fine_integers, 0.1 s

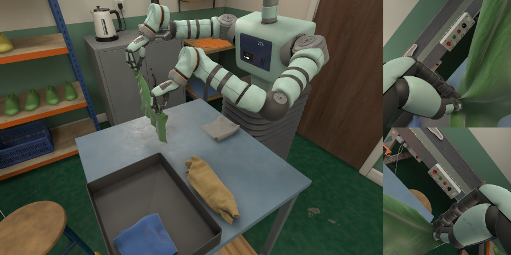R 629 -104 270, 14 1 -99, 99 7 14, 0, tips 13 32 105, 19 41 105, 4 40 105. L 628 79 178, 14 -2 -99, -99 8 -14, 0, tips 14 -33 105, 18 -43 106, 5 -41 104. Base. Camera 858 672 576, -41 -68 -60, -85 52 -1
62902,-10374,26963,20736,22252,1539,0,1288,3193,10484,1869,4116,10524,393,3999,10546,62781,7925,17850,-20599,22456,-1696,0,1394,-3293,10481,1795,-4343,10591,466,-4136,10429,0,0,0

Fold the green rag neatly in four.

62885,-10398,27000,20735,22255,1537,0,1651,6035,9098,1482,2243,9565,425,2980,9955,62800,7947,17815,-20597,22451,-1681,0,1594,-6060,9096,1549,-2355,9562,375,-3457,10092,-7,0,0
